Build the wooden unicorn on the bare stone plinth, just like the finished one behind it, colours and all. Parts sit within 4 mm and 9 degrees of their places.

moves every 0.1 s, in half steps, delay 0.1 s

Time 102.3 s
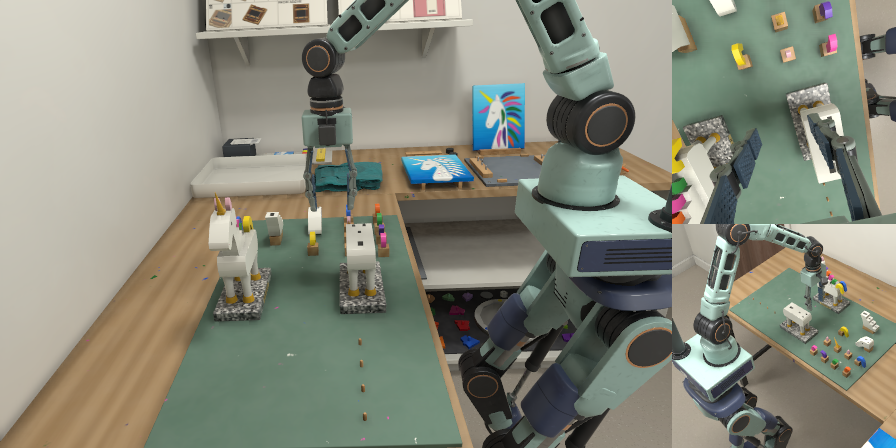C524 R487584481500600499600500498063e559467457

R437510577
R435512578
R435514578
R434516580
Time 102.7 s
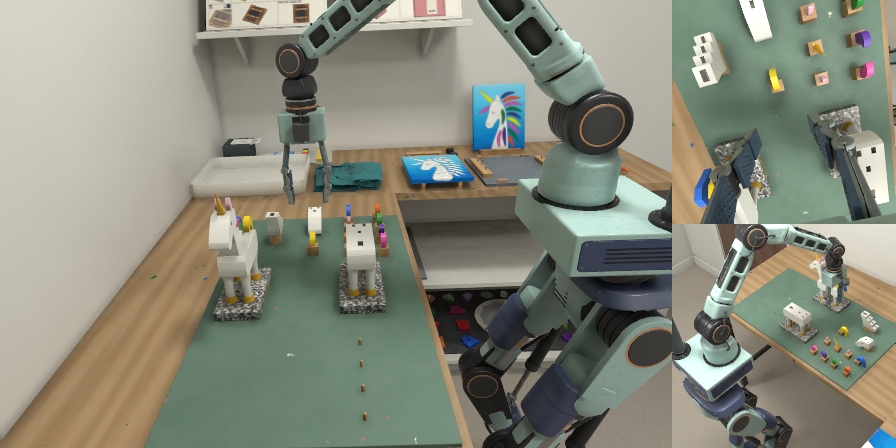C524 R473586498500600499600500498063e547477465

R434516580
R435518578
R436522575
R442526568
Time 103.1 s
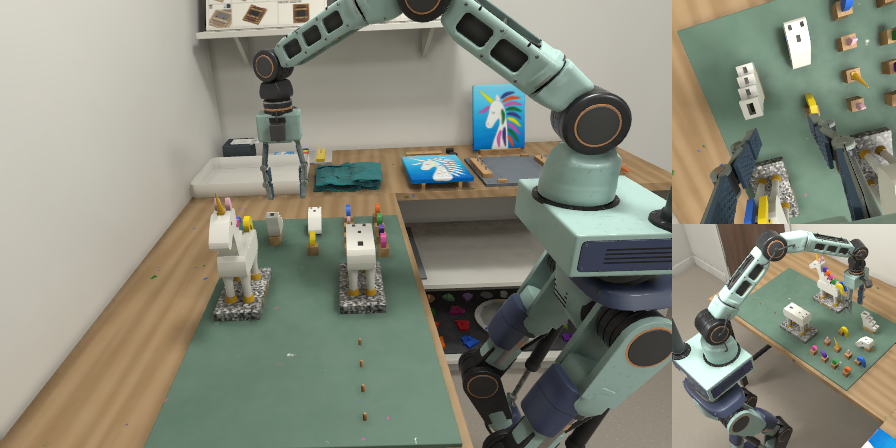C524 R461590512500600499600500498063e535493475

R453528556
R466530536
R480534520
R491542510
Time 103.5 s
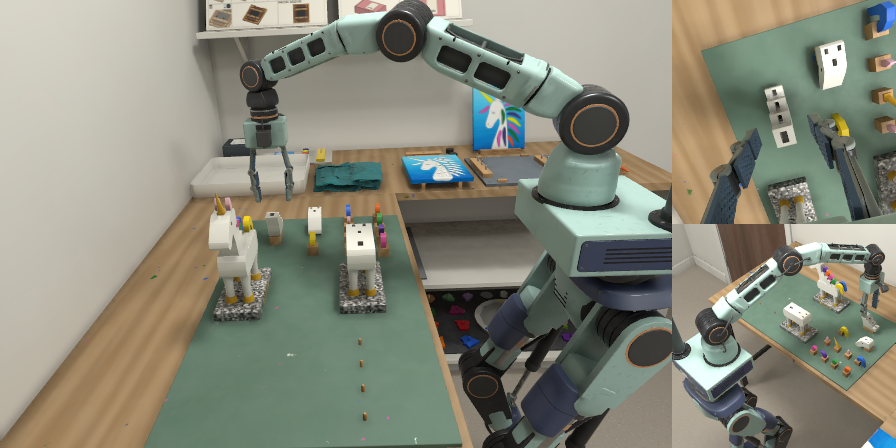C524 R454597521500600499600500498063e529507482

R497550503
R498554501
R500558500
R500550500
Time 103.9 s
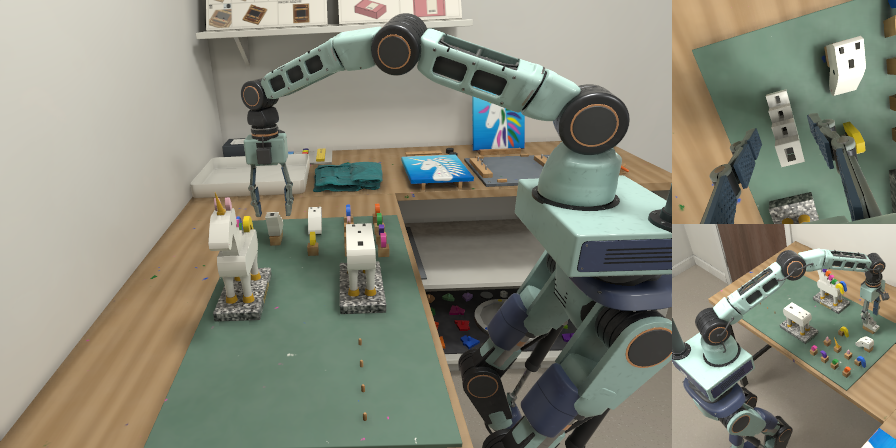C524 R453608522500600499600500498063e527512483

R500538500
R500522500
hold
hold
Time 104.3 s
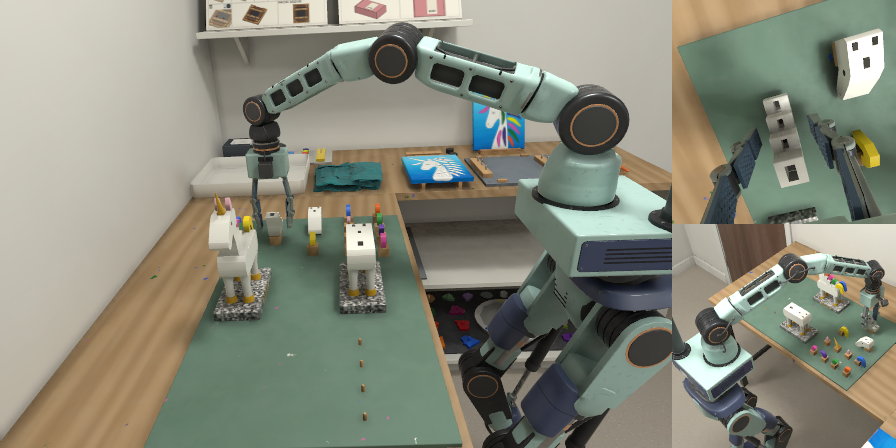C524 R453614522499600499600501498063e526515484

hold
hold
R500500500502500499460
R500500500502500499460
R500500500500500500460
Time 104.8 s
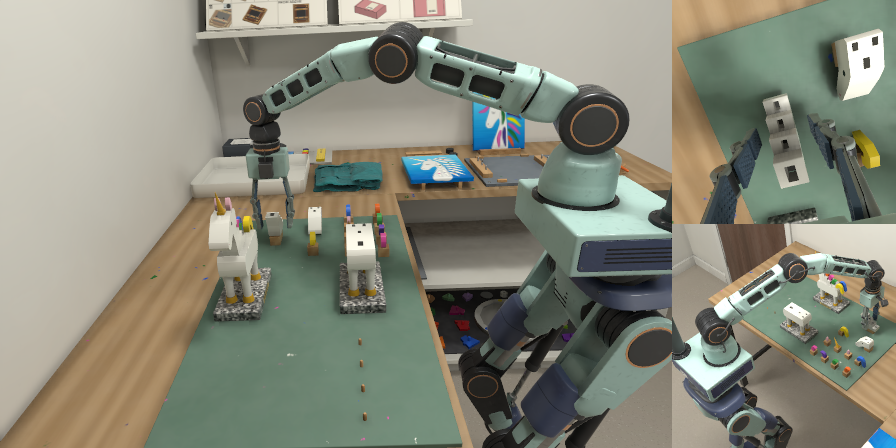C524 R453614522500600500600500498053e526514483

hold
hold
hold
hold
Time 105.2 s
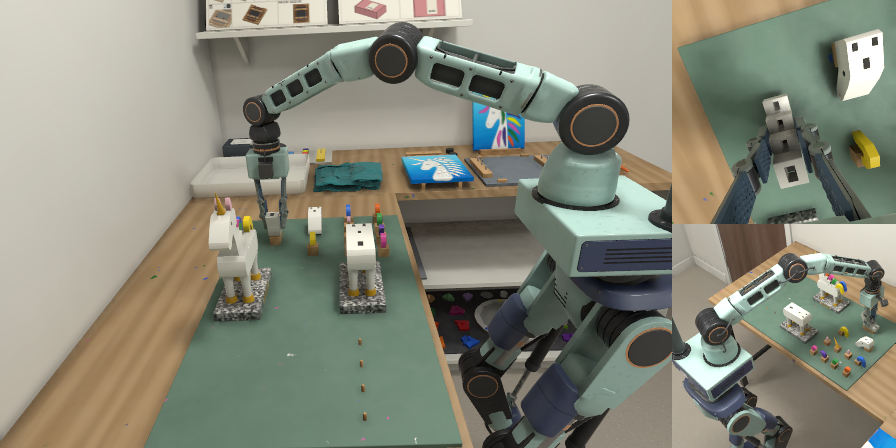C524 R453614522499600500600501498029e526514483

hold
R500498500
R500486500
R502470499
R504458494
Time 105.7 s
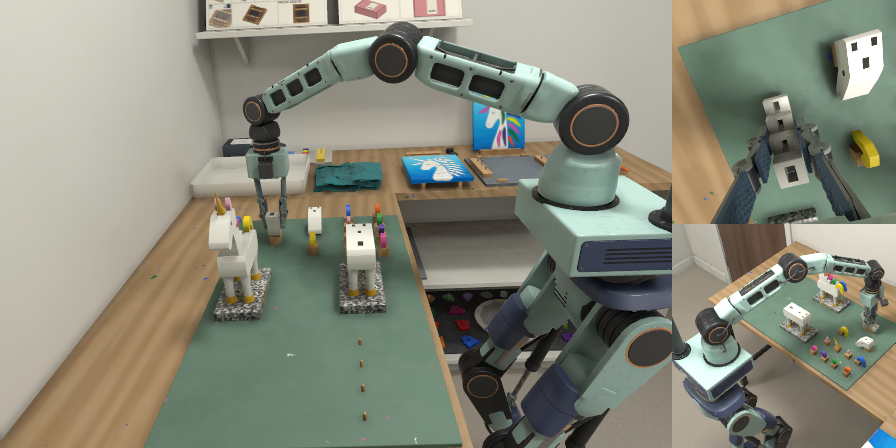C524 R453611522499600500600501498029e527513483

R508454488
R518454474
R528458462
R537458446
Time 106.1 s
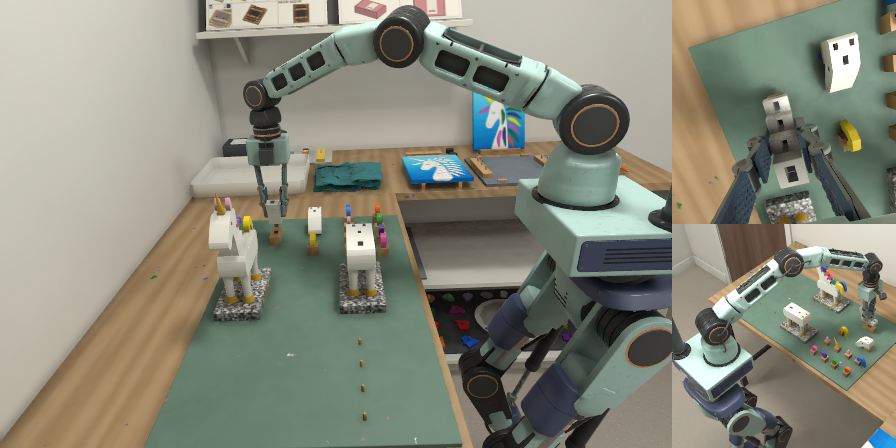C524 R457601517499600500600501498029e531501478

R546460436
R554460427
R558462421
R559466418
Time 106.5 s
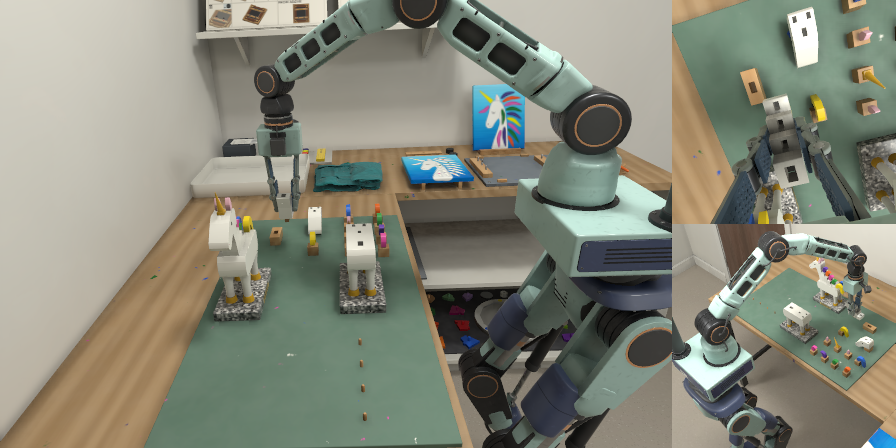C524 R468593501499600500600501498029e540484468

R561468417
R561470417
R561470417
R561470417
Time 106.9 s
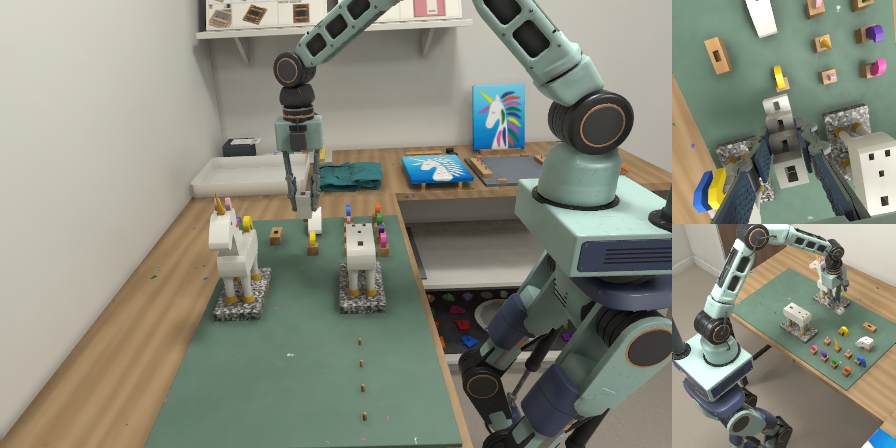C524 R480587486499600500600501498029e553472458

R561470417
R560472416
R559474418
R558478421
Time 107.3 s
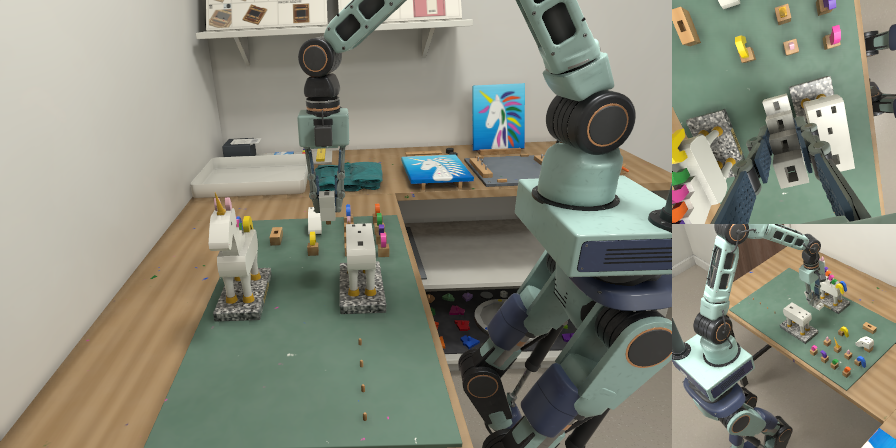C524 R495581465499600500600501498029e567463452

R556486426
R545496438
R532508454
R516518475
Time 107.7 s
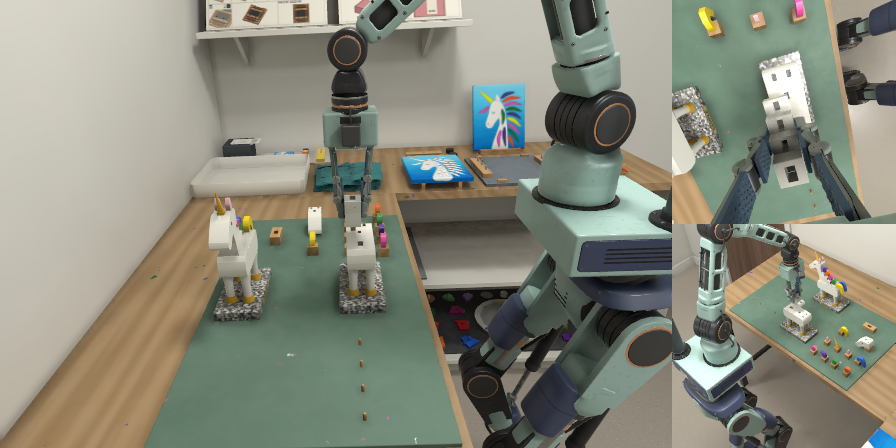C524 R504579453499600500600501498029e576459449

R507520489497500499500
R502514499
hold
hold
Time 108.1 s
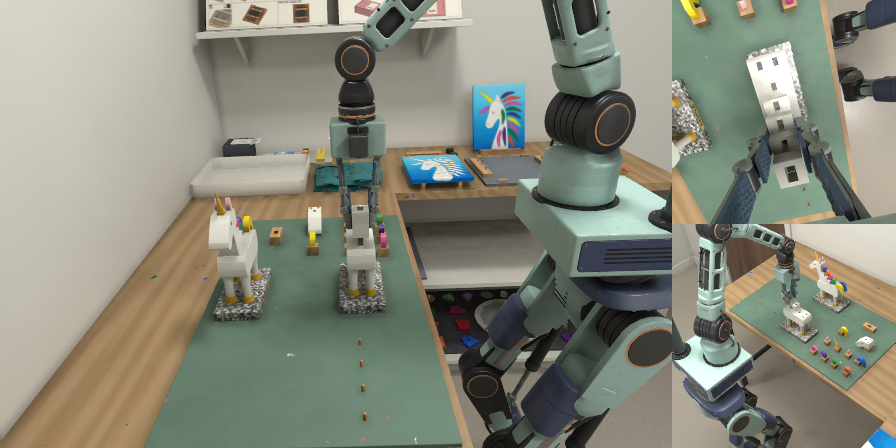C524 R505583451500600499600500498029e575459449

hold
hold
R499504498502500499500
R499508498
R498510501
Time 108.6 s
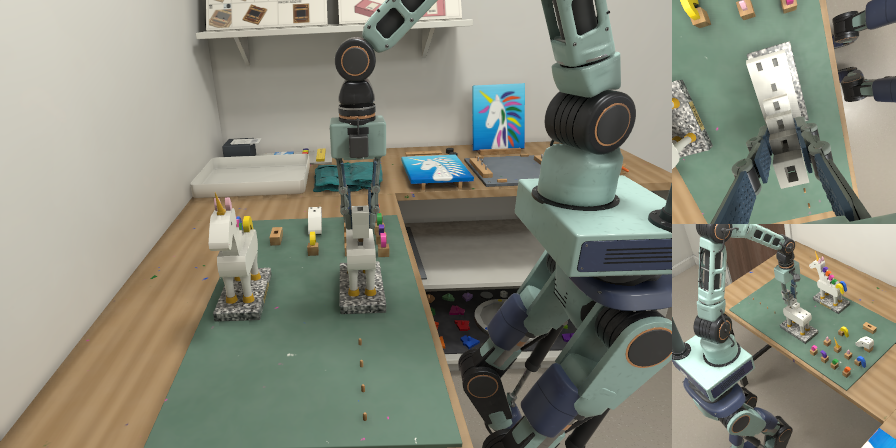C524 R505583450500600500600500498029e574460448

R501510502
R500510500
R500510500
R500510500
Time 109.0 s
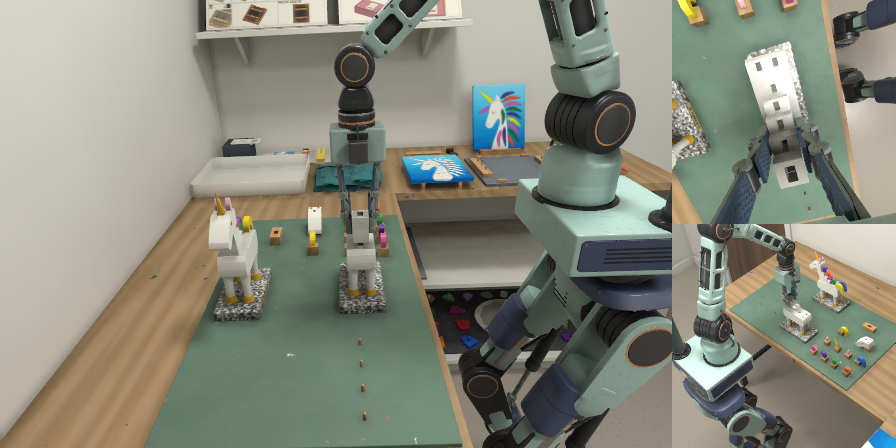C524 R505585450500600500600500498029e573460448

R500510500
R500510500
R500508500
hold
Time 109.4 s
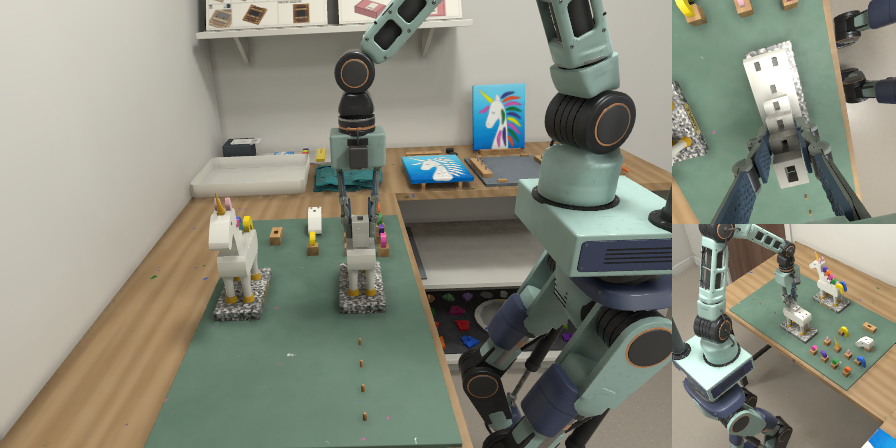C524 R505588450500600500600500498029e571461448

hold
hold
R500500500501500502510
hold
R500500500500500500500
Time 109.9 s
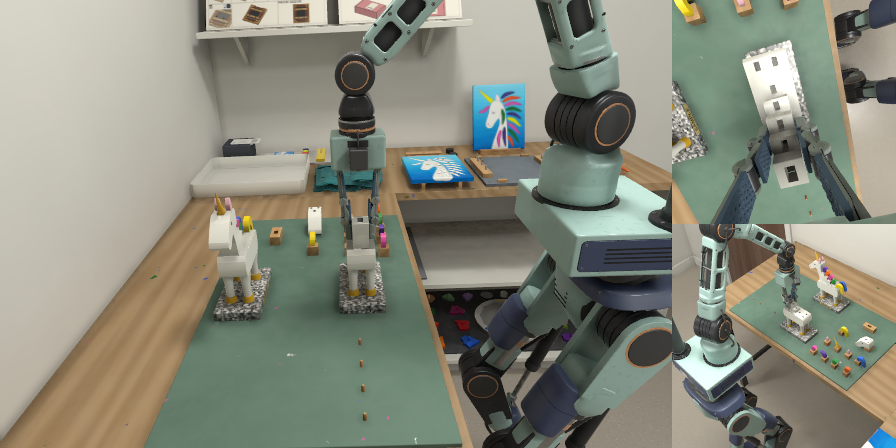C524 R505588450499600500600501498039e572461448

hold
R500492500
R500476500
R498462505
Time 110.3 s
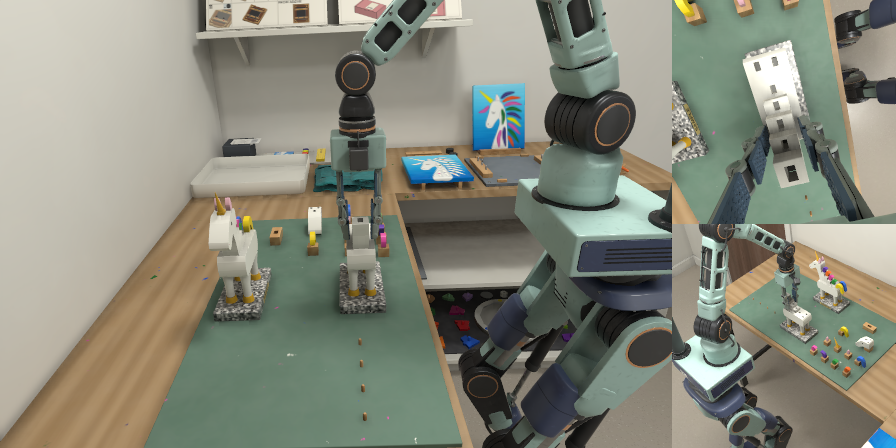C524 R505586450500600500600500498039e573460448

R495452510
R491456521
R483468534
R475490548497500499500
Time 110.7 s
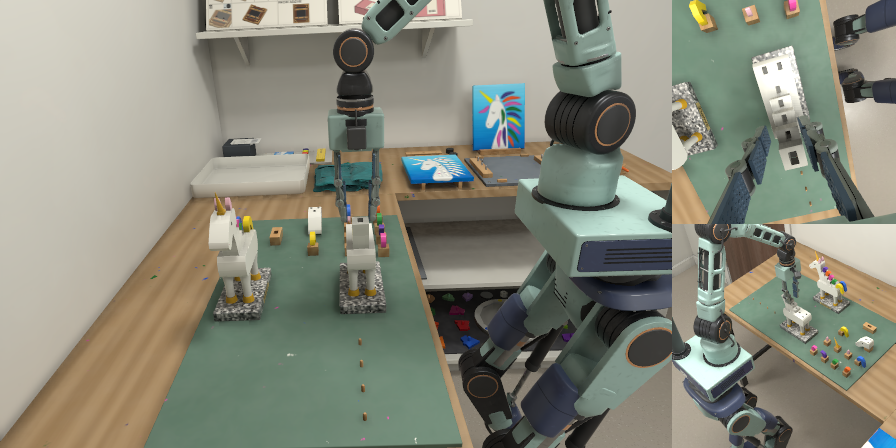C524 R504577454499600500600501498039e576459450

R470510558
R465522573496500500500
R460528581
R455534591496500501500
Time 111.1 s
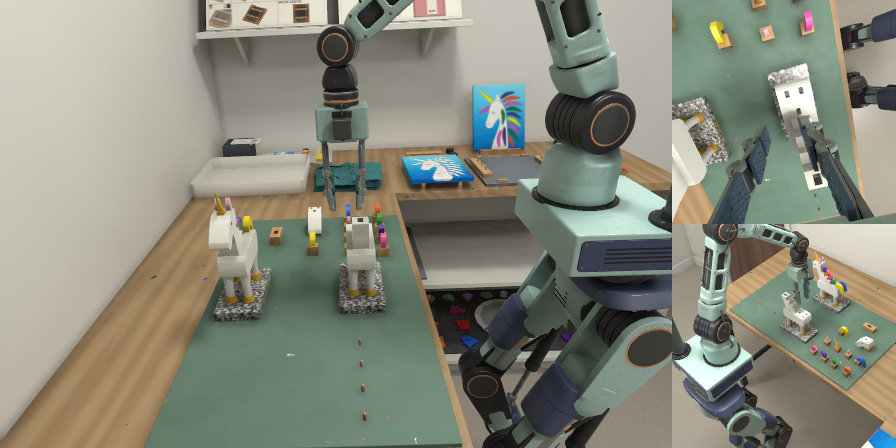C524 R497580467500600497600500498039e567463454

R454538594
R455538591498500501500
R457538584496498501500
R461542579
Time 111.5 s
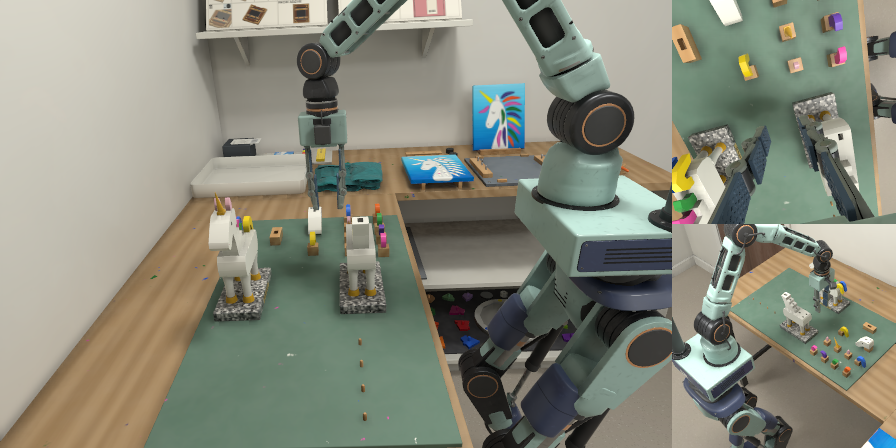C524 R486589490500600494600500499039e553472463

R468544568499500503500
R472546555
R476546545499500503500
R482546532
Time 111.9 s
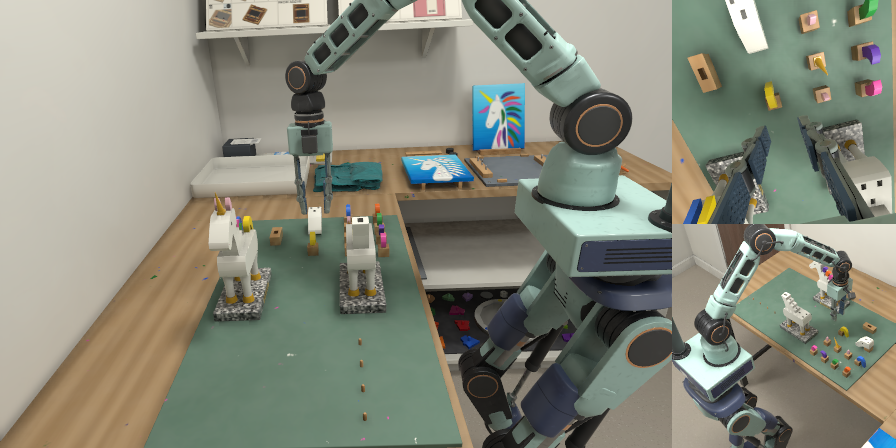C524 R480597501500600493600500499039e543481471

R491548521
R495552510
R497558503
R498552501
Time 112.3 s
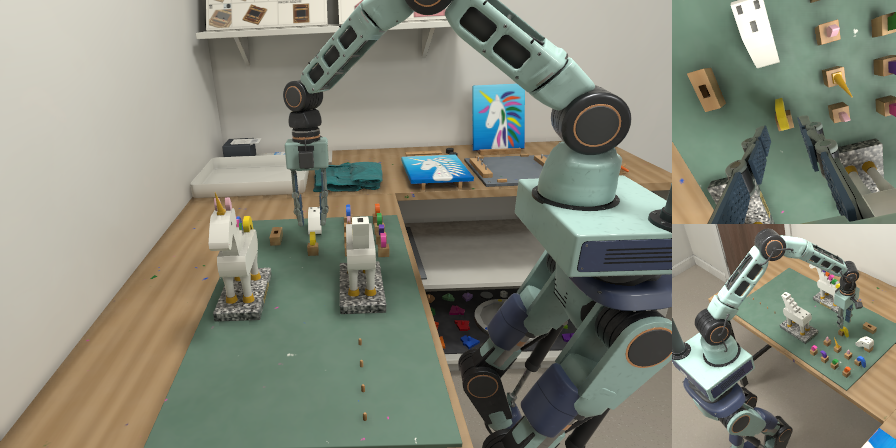C524 R478608505499600492600501499039e538488474

R500538500
R500524500
hold
hold
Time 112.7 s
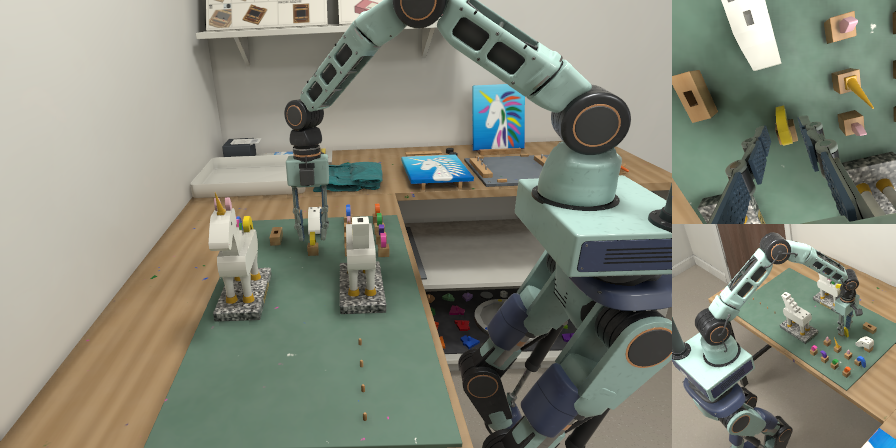C524 R478616505499600492600501499039e536491475

hold
hold
R500500500500500500468
hold
hold
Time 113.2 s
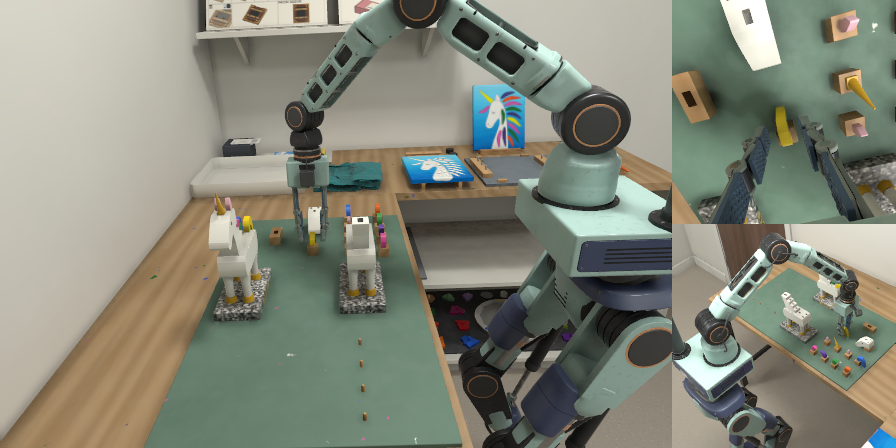C524 R478616505499600492600501499036e536491475

hold
hold
hold
R500498500
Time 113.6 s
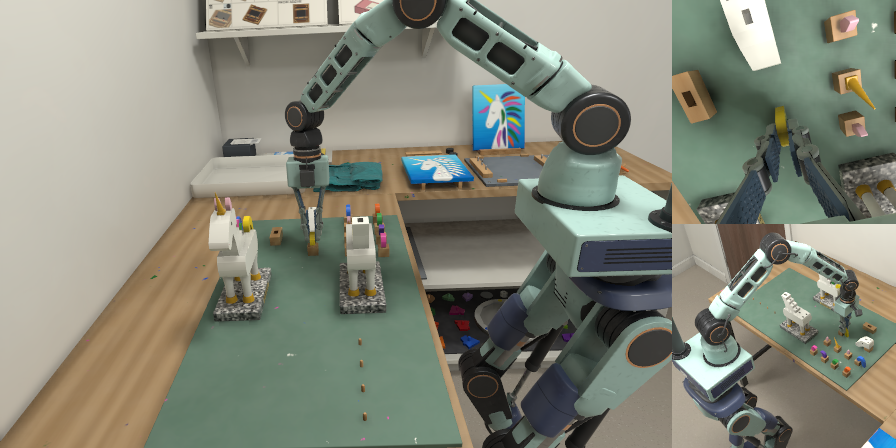C524 R478616505499600492600501499011e536491475

R500484500500500500496
R502468499e515482501
R508450493
R519440482
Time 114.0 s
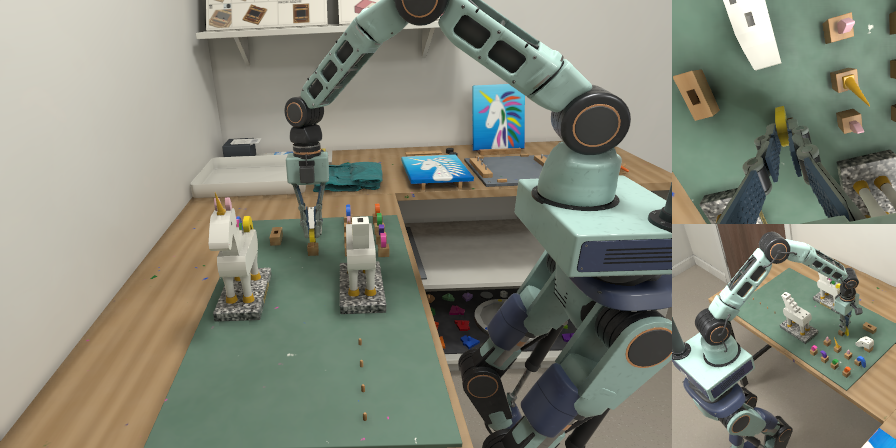C524 R479609505499600493600501499011e540487475

R534436464502500499500
R548432450504500499500
R559432440506500498500
R562438436
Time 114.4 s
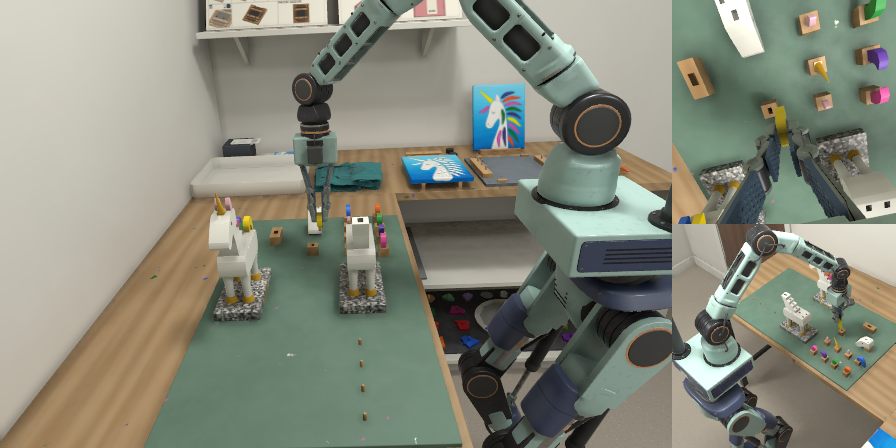C524 R487597497498600495600502499011e552473466

R564442436503500497500
R564446436504502499500
R561454439504502499500
R553466446503500497500
